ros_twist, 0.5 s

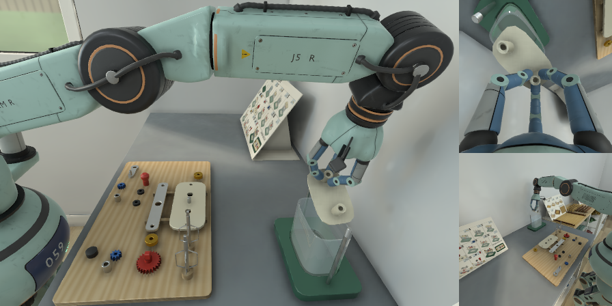R 683 -27 222, -1 31 -95, -36 88 29, 13, tips 0 -14 147, 12 7 146, -13 8 146. Base. Camera 442 -410 492, 9 86 -49, 100 -8 4

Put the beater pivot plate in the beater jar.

twist: {linear: {x: -0.001, y: -0.002, z: -0.019}, angular: {x: 0.00, y: 0.02, z: 0.00}}
gripper: {position: 0.000}
thumb: {thumb_x: 0.000, thumb_y: 0.000, thumb_z: 0.000}
index: {index_x: 0.000, index_y: 0.000, index_z: 0.000}
middle: {middle_x: 0.000, middle_y: 0.000, middle_z: 0.000}
cmd_vel: {linear: {x: 0.001, y: 0.000}, angular: {z: 0.000}}
